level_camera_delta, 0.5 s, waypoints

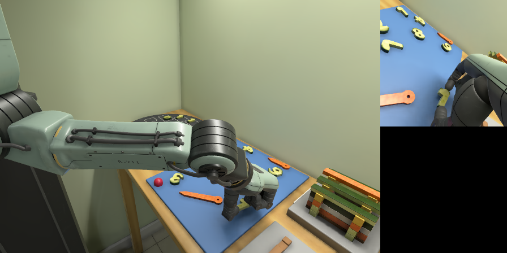R 128 389 341, 2 100 1, 83 -2 56, 21, tips 22 28 128, 22 85 130, 8 53 81, -14 50 72. Base. Camera 1270, 0 44 90, 100 0 0

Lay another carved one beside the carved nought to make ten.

R500484500500500500497t500502499i500497499m500500501r500500501 B500500500
